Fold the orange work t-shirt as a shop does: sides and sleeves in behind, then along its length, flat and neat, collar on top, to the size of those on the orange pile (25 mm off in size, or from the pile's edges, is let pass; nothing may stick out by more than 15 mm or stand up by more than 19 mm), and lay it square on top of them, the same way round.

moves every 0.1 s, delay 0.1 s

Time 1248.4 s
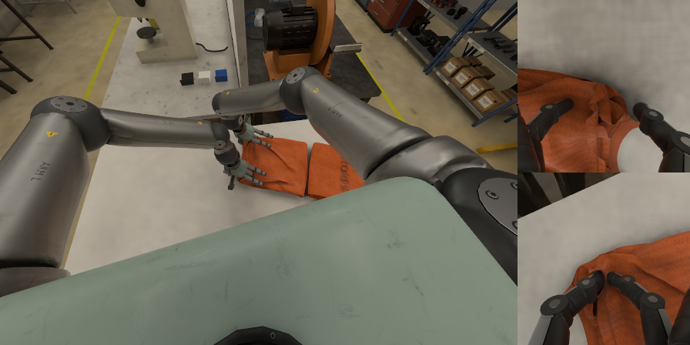C564 R493676382527592529594481472000t500493646i523599632m500510648r477599632e527567333 L481677332512599508403510522069t500544645i523399631m500457647r477397629e418560303

Ri500493506m500476488r500494505
Ri500495504r500494505
R501497499i500496503r500493505
R502494498i500497502r500493504
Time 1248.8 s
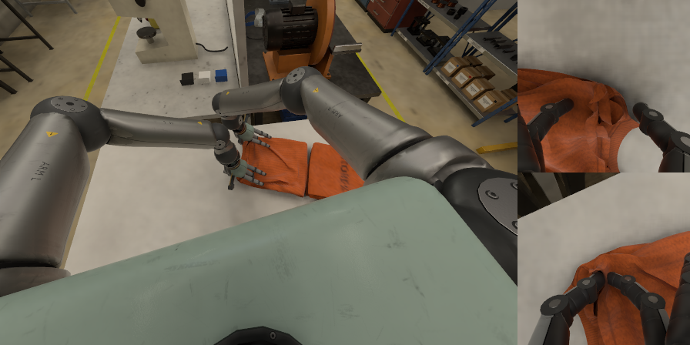C564 R493675381527592529594481472000t500493646i523591639m500510648r477592637e527567333 L481677332512599508403510522069t500544645i523399631m500457647r477397629e418560303

R504492498r500494504
R507492497i500499501r500493504
R509494497i500499501r500493504
R510497497r500496502
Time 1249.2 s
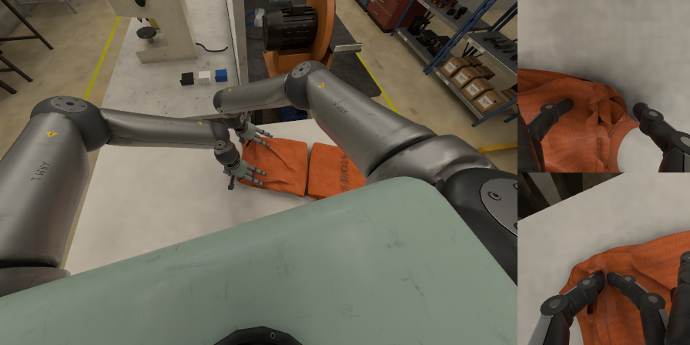C564 R495673381527592529594481472000t500493646i523590640m500510648r477585642e530565335 L481677332512599508403510522069t500544645i523399631m500457647r477397629e418560303

R510501497i500499500r500497502
R509504497r500497501
R506506498i500499500
R502506498i500496502r500499500
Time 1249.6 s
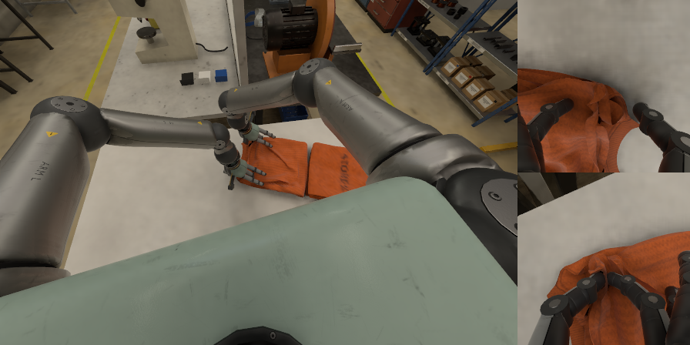C564 R499674380527592529594481472000t500493646i523588640m500510648r477580644e534565336 L481677332512599508403510522069t500544645i523399631m500457647r477397629e418560303

R501505498i500494503r500498501
Ri500494503
Ri500495502
R500499499i500496502
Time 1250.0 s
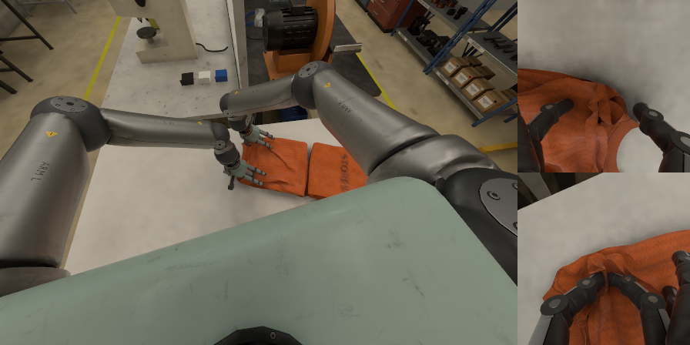C564 R499676380527592529594481472000t500493646i523580644m500510648r477578645e534566336 L481677332512599508403510522069t500544645i523399631m500457647r477397629e418560303

Ri500496502
R501500500500499503500t500512494i500501500m500481491r500502499
R501500500501497508500t500492499i500511494m500501497r500512494
R501499500502497510500t500469500i500516490m500526500r500514492
R500499499502498508500t500464499i500521486m500534499r500521486
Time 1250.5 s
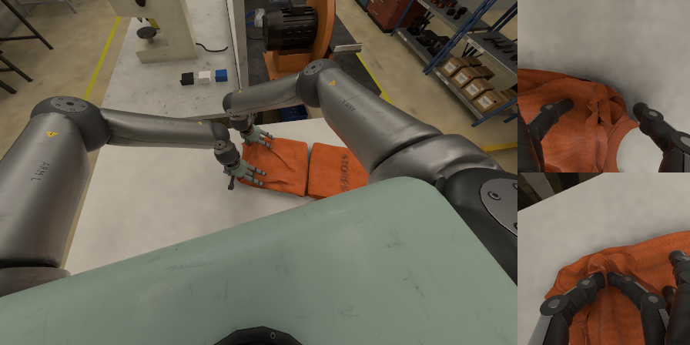C564 R499676380522593530596486474000t500492646i523582644m500510647r477581644e539565337 L481677332512599508403510522069t500544645i523399631m500457647r477397629e418560303

R498499499501498504500t500464498m500535499
R497499499501499502500t500479498m500526497r500510492
R497499499501499502500t500491499m500517497r500504496
R497500499500499502500m500511498
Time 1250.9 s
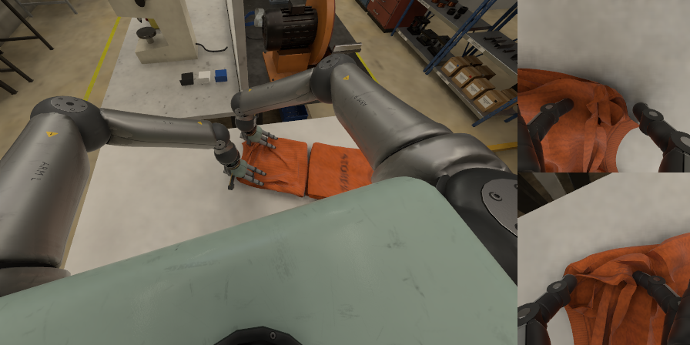C564 R498676380514594532597494476070t500456645i523601630m500544646r477601631e544564338 L481677332511599508403509522069t500544645i523399631m500457647r477397629e418560303

R498499500500499502500t500501500m500502500
R498499500t500506500i500500499m500487502r500502498
R498499500t500511499i500497502m500477501r500499501
R496499499500500501500t500514499i500494505m500474499r500496503
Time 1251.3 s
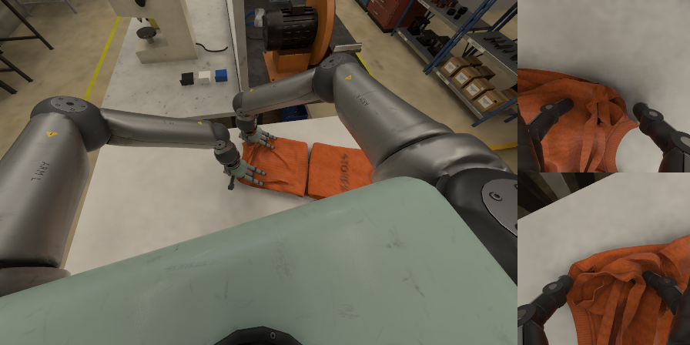C564 R497676381511594533597496478077t500455645i523601631m500550645r477599633e546564339 L481677332512599508403509522069t500544645i523399631m500457647r477397629e418560303

R496499499t500512499i500494505m500482498r500494504
R497499499501500501500t500510499i500495503r500494505
R497499499t500508499i500496502m500496500r500493504
R497499500t500505500i500499501m500499501r500493504
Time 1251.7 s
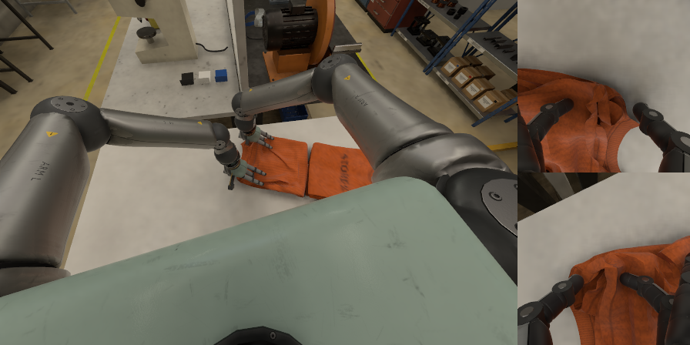C564 R495676381510594533597498478038t500470644i523591639m500525644r477592637e545564339 L481677332512599508403509522069t500544645i523399631m500457647r477397629e418560303

R497499500i500497502m500500501r500497502
R497499499i500498501
R497499499i500503498r500503498
R497499499500499501500m500501501r500504497
